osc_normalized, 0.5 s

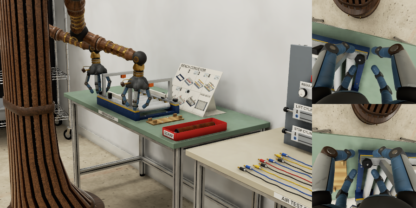R 456 -199 897, 0 15 -99, 62 77 12, 75, tips 0 -48 179, 47 0 179, 0 47 179, -46 0 179. L 457 277 896, -1 -14 -99, -83 55 -7, 70, tips 0 43 179, 48 0 179, 0 -47 179, -47 0 179. Base. Camera -933 -2466 1568, 54 80 -24, 83 -56 0

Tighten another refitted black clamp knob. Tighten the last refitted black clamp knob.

[0.026, 0.053, -0.025, -0.010, -0.021, 0.086, 0.39, 0.000, 0.040, 0.000, -0.045, 0.000, 0.000, 0.000, -0.045, 0.000, 0.045, 0.000, 0.000, 0.024, -0.058, -0.023, -0.004, 0.008, 0.102, 0.48, 0.000, -0.060, 0.000, -0.042, 0.000, 0.000, 0.000, 0.045, 0.000, 0.045, 0.000, 0.000, 0.000, 0.000, 0.000]
